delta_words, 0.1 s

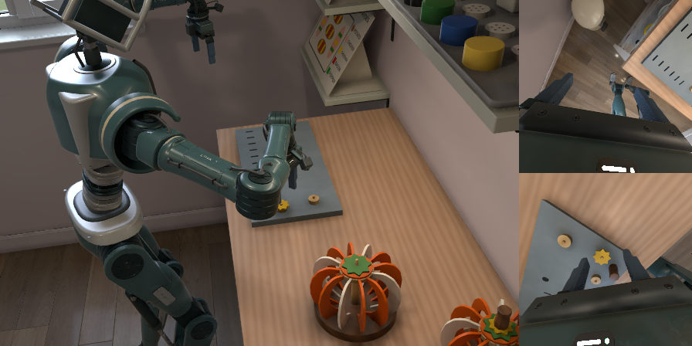R 0 939 1198, 0 100 0, -59 0 -81, 61. L -241 795 1779, 0 100 0, 50 0 -87, 110. Base. Camera 1902, -4 59 81, 100 7 0

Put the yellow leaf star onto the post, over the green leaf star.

R left 12 down 9 away 25 ccw 2 L right 0
